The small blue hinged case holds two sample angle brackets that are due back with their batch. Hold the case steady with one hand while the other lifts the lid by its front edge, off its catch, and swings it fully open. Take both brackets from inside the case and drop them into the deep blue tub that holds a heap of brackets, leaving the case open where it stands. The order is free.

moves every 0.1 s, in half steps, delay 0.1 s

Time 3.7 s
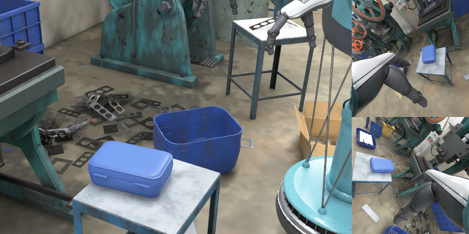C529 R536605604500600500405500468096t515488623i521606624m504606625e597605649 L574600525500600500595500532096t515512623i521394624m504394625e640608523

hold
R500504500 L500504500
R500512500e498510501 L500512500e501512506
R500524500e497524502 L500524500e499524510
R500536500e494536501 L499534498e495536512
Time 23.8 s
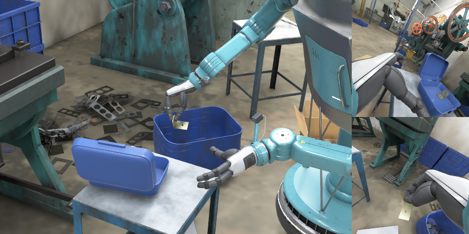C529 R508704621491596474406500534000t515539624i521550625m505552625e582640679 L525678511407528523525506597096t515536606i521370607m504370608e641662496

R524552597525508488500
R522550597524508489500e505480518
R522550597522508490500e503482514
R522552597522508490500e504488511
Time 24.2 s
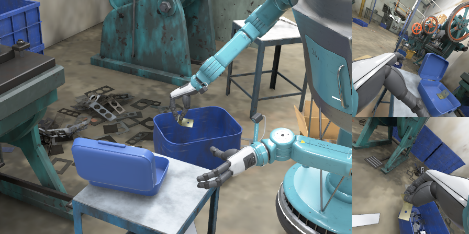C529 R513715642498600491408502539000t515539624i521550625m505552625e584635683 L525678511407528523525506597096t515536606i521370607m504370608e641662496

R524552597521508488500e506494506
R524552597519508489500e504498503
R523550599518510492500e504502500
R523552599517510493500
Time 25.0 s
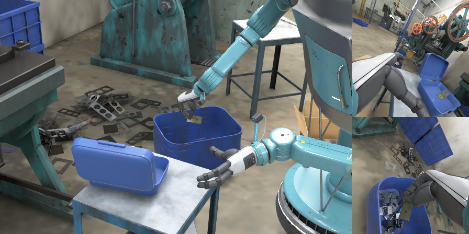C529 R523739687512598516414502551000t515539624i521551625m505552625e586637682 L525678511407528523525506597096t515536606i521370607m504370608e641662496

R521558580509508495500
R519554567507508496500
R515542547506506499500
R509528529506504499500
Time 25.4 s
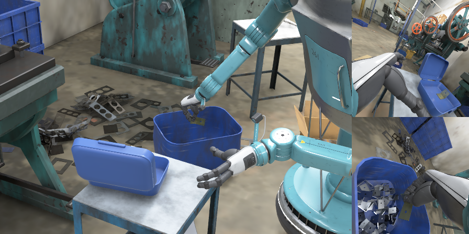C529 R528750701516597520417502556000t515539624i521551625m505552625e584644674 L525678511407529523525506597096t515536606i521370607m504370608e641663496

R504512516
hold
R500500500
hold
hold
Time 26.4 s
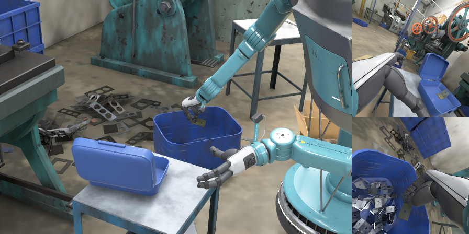C529 R528751703516596522418501557000t515537624i522551626m505552625e583645673 L525678511407528523525506597096t515536606i521370607m504370608e641662496

R494486481498500501500t500498500i500503500m500503500
R489470463497500502500t500492500i500511500m500510500e506478524
R483454445496500505500t500486500i500516500m500512500e508468535
R476444429494500506500t500486500i500516500m500513500e507468533
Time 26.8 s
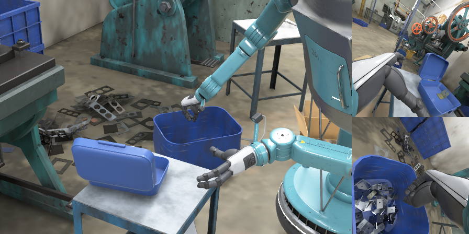C529 R527748699516597521418501557008t515534624i521556626m505558625e584643676 L525678511407528523525506597096t515536606i521370607m504370608e641662496

R470442418491500505500t500492500m500510500
R465442412490498506500
R462448411490498508500
R461450410490500508500
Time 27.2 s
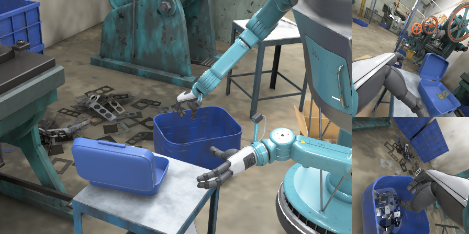C529 R521735682511598516417500556035t515521624i521572626m504572625e585637681 L525678511407528523525506597096t515536606i521370607m504370608e641662496

R460450408489500509500
R458450409487500510500
R458450409487500510500
R460450408487500510500e479514479
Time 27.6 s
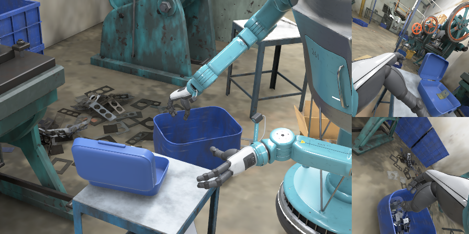C529 R511724661504600507417499556036t515521624i521572626m504572625e582640678 L525678511407528522525506597096t515536606i521370607m504370608e641662496

R460450408487500510500e476516477
R460450408487500510500
R460452408485498511500
R460450408485498511500
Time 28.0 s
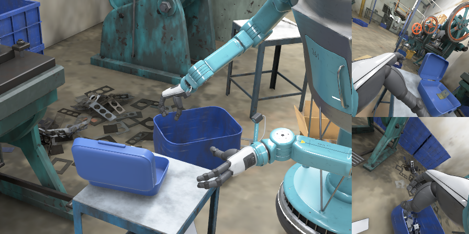C529 R503714643498600499417499556036t515521624i521572626m504572625e579643674 L525678512407528522525506597096t515536606i521370607m504370608e641662496

R461450410485500511500
R460450408485500511500
R460450408485500511500e465518453
R460450408485500511500
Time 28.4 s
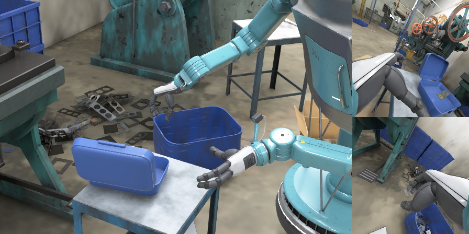C529 R494703621489599487417498556036t515521624i521572626m504572625e572649663 L525678511407528522525506597096t515536606i521370607m504370608e641662496

R459450410487500510500
R461450410487498510500
R460450408487498510500
R460450408487500510500
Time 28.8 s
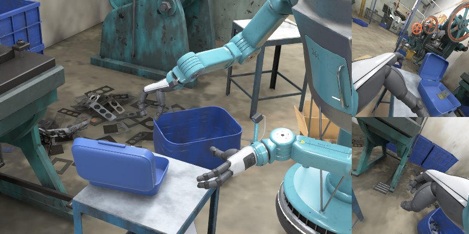C529 R486693604483596479417498556036t515521624i521572626m504572625e566652654 L525678511407528522525506597096t515536606i521370607m504370608e641662496

R458452409487502510500
R460452408489502509500e458494429
R460452408488500507500
R461456410490500506500
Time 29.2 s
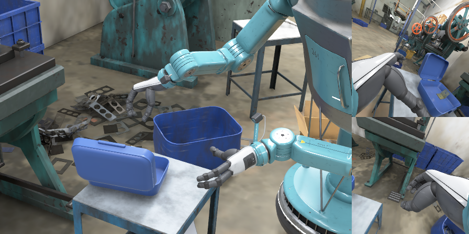C529 R476681582477592470418498557036t515521624i521572626m504572625e555651635 L525678511407528522525506597096t515536606i521370607m504370608e641662496

R463468409490502506500
R467482408491502505500e464476431
R471494411493500504500e462468441
R472502413493500504500e469468437
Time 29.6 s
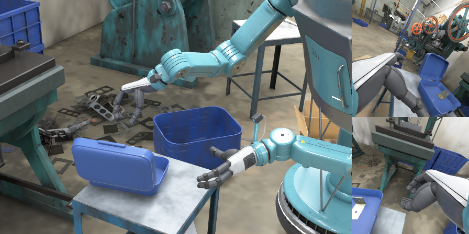C529 R469676563473589464418499558036t515521624i521572626m504572625e547646619 L525678511407528522525506597096t515536606i521370607m504370608e641662496

R473508414494500501500
R476510420494498501500
R479508429495498503500
R485506449
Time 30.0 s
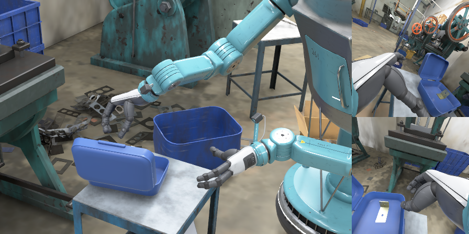C529 R463677545473587460418500557036t515521624i521572626m504572625e544640605 L525678511407528522525506597096t515536606i521370607m504370608e641662496

R490504466497500502500
R496502484
hold
hold
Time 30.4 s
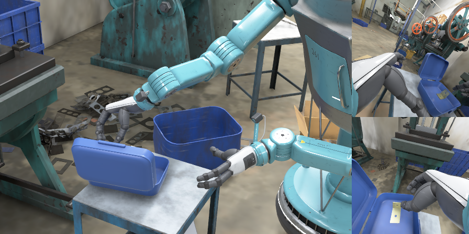C529 R461678539472586458418500557036t515521624i521572626m504572625e544637600 L525678511407528522525506597096t515536606i521370607m504370608e641662496

hold
R499508498t500503500i500496500m500498500
R499516494t500505500i500494500m500495500e494492497
R498528488t500505500i500494500e490484490
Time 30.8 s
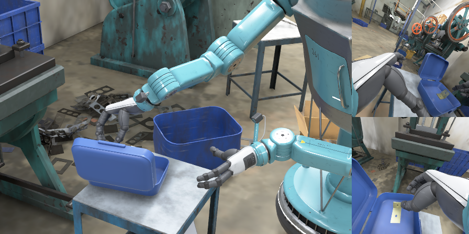C529 R461680538472586458418500557031t515524624i521569626m504570625e543637600 L525678511407528523525506597096t515536606i521370607m504370608e641662496

R496538484t500505500i500494500m500495500e492480482
R498546480t500504500i500494500m500495500e496480472
R497542483498500501500t500504500i500494500m500495500e499478469
R498532488t500504500i500494500m500495500e500482475
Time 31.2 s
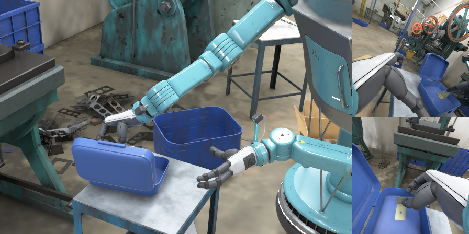C529 R460688534471586458418500557019t515529624i521561626m505564625e542633594 L525678511407528522525506597096t515536606i521370607m504370608e641662496

R500520491t500504500i500494500m500495500e499486482
Rt500504500i500493500m500495500e500494491
Rt500504500i500493499m500495500
R501500502t500505500m500495500
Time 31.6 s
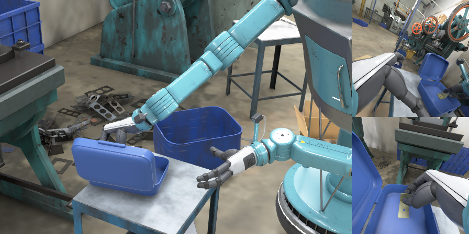C529 R460691533471586458418500557008t515533624i522555626m505559625e542631592 L525678511407528523525506597096t515536606i521370607m504370608e641662496

Rt500505500m500495500
Rt500505500m500495500
Rt500503499m500499499
Rt500508497i499495498m500499498
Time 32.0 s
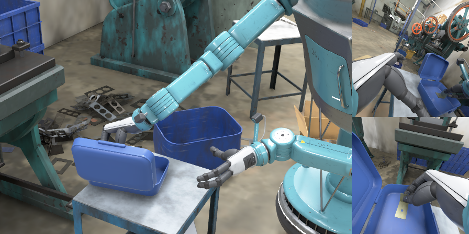C529 R460691533471586458418500557000t516537625i522552625m505553626e542631592 L525678511407528523525506597096t515536606i521370607m504370608e641662496

R500500500t501513495i499491497m500497498
R500492500t501514495i499490496m500496498
R501480502i499489496m500495498
R501468502t501514495e485500527
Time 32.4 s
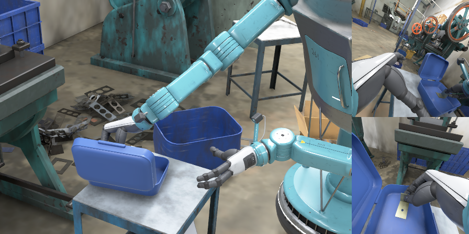C529 R460690534471586458418500557000t515539624i522550625m504553625e542631593 L525678511407528523525506597096t515536606i521370607m504370608e641662496

R504458503e484498532
R510450506e486504537
R517448511e490510540
R519460514e493510536
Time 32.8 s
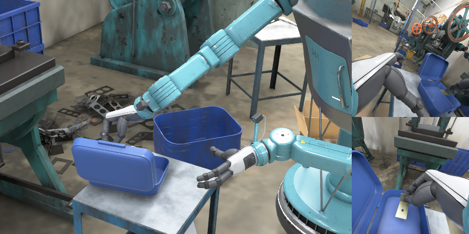C529 R463679535471586458418500557000t515539624i522549625m504553625e539632601 L525678511407528523525506597096t515536606i521370607m504370608e641662496

R517472511e495508528
R510484506e499504514
Re500502504
hold
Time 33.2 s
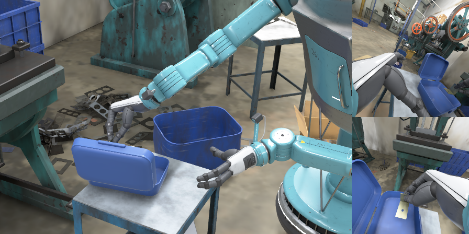C529 R465675536471586458418500557000t515539624i522549625m504553625e538634605 L525678511407528523525506597096t515536606i521370607m504370608e641662496

hold
hold
R504500511502502499500
R510500526505502497500
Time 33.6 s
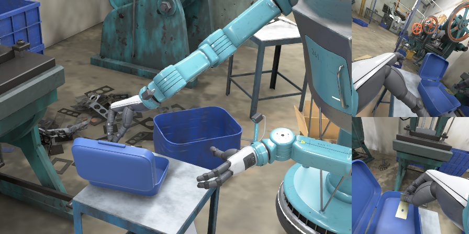C529 R465675537471586458418500557000t515539624i522549625m504553625e538634605 L525678511407528523525506597096t515536606i521370607m504370608e641662496

R518502549510504494500
R526502568516506491500
R532502585521506488500t502515495m500496499e496510562
R536502597522506486500e497508568
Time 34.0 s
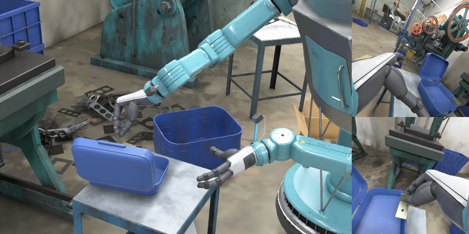C529 R470676548474591466420499560000t515539624i522549625m504553625e538636612 L525678511407528523525506597096t515536606i521370607m504370608e641662496

R538504600522506486500e502508570
R538510598522506486500e507508567
R536520597522506486500e510508563
R535532595522506486500e513508561
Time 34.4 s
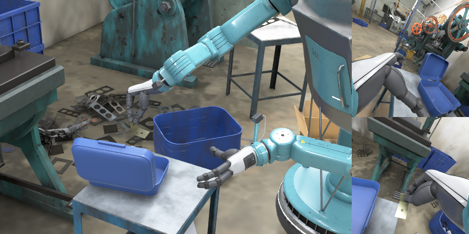C529 R478677569482597482422497563000t515539624i522550625m504553625e539638626 L525678511407528523525506597096t515536606i521370607m504370608e641662496

R535540592520504487500i498489495e516508557
R534546591520504487500e518508557
R534548591520504487500e520506553
R533550589520504487500e521504550
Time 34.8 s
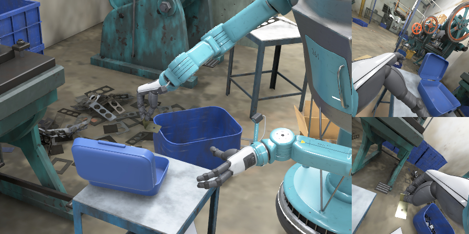C529 R486687592492600498424495565000t515538624i523549625m504553625e543640642 L525678511407528523525506597096t515536606i521370607m504370608e641662496

R533548589518506488500
R533550589518506488500
R534550589520506487500
R533550589520506487500
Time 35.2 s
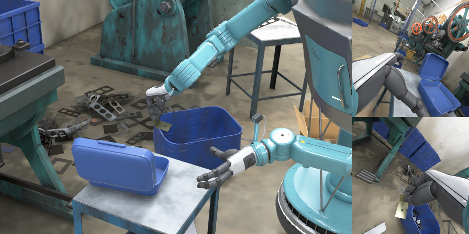C529 R494698611501599512426493567000t515538624i523549625m504553626e548641651 L525678511407528523525506597096t515536606i521370607m504370608e641662496

R533550589518506488500
R533548589518506488500e518496536
R533548592518508488500t503515494e517494534
R533550592517506490500e519496530
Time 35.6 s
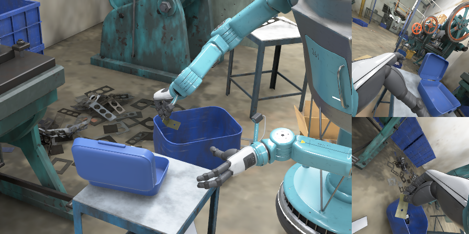C529 R501708630511596525428490569000t516538624i523549625m504553626e553640659 L525678511407528523525506597096t515536606i521370607m504370608e641662496

R534550591516506491500
R533550589516506491500
R534550589516506491500
R535550588514504492500
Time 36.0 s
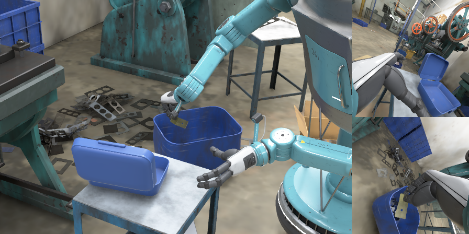C529 R508719650518592535431487571000t516538624i523549625m504553625e557640664 L525678511407528523525506597096t515536606i521370607m504370608e641662496

R534548591510504494500
R534548591509504495500
R534548591509502495500
R534550591507500496500e515498515
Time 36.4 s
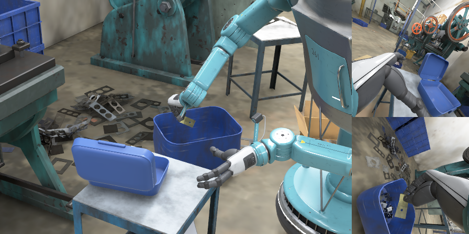C529 R516729669523588541432485572000t516538624i523549625m504553625e562641668 L525678511407528523525506597096t515536606i521370607m504370608e641662496

R534550591505500497500
R533550589
R533554587499500498500
R528556583496498500500
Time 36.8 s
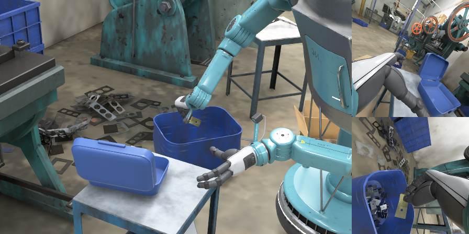C529 R523740688525587543432484571000t516538624i523549625m504553625e566642669 L525678511407528523525506597096t515536606i521370607m504370608e641662496

R525554573494496501500
R522548564493496504500
R515538544493496504500
R509524529495498503500
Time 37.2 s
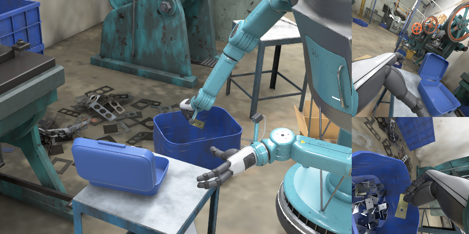C529 R528750701522589539430487570000t516538624i523549625m504553625e569646666 L525678511407529523525506597096t515536606i521370607m504370608e641662496

R503510514
hold
R500500500
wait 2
R500498500t501508498i498494498m500498499
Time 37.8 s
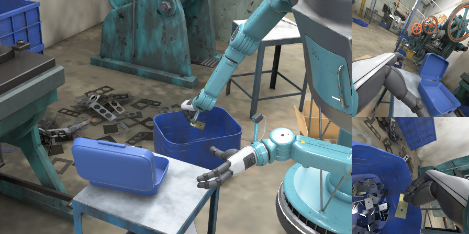C529 R528752703522590538430487570000t516538624i523549625m504553625e569647664 L525678511407528523525506597096t515536606i521370607m504370608e641662496

R500494500t499500500i500499500m500499500
R500494500t500499500i500501500m500501500
R499494498t500499500i501504501m500502500
R497492490502500499500t500499500i500503500m500503500
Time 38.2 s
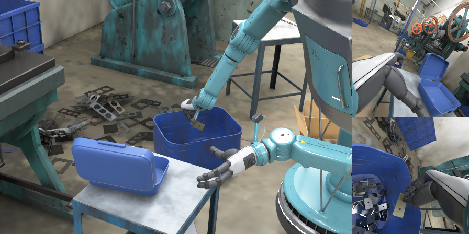C529 R528751703522590538430487570001t516536625i524551626m504554626e569646666 L525678511407528523525506597096t515536606i521370607m504370608e641662496

R494488481503502498500t500497500i500504500m500505500
R488472461508504498500t500492500i500511500m500509500
R483450445510506497500t500487500i500518501m500513500
R480430436511506496500t500483500i499518500m500513500e481470524
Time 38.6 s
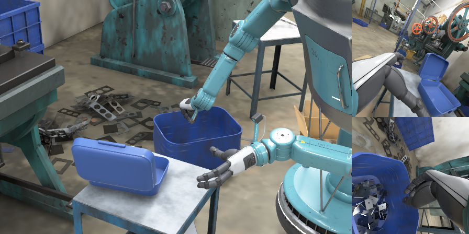C529 R526744695524588542432484571019t515529625i524562626m504564626e568644669 L525678511407528523525506597096t515536606i521370607m504370608e641662496

R481420437511508496500t500483500i498518500m500514500e478468522
R482420443510508494500t500490500m500512500
R485426453509506495500
R489442467
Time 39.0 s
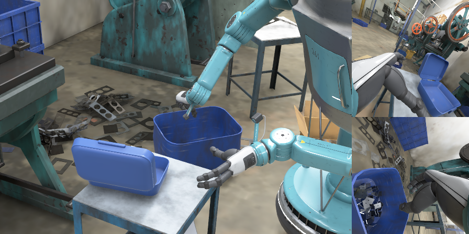C529 R522728684528584547434481573051t515513625i522579626m504579626e564638673 L525678511407528523525506597096t515536606i521370607m504370608e641662496

R493462479503502498500
R497482490
hold
hold
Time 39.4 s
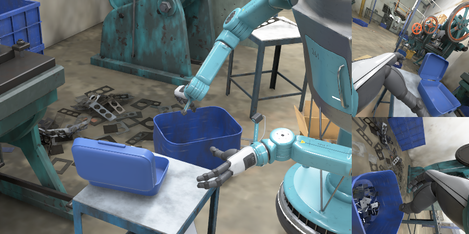C529 R522723681529583548435481573052t515513625i522580626m504580626e564636674 L525678511407528523525506597096t515536606i521370607m504370608e641662496

hold
hold
hold
hold
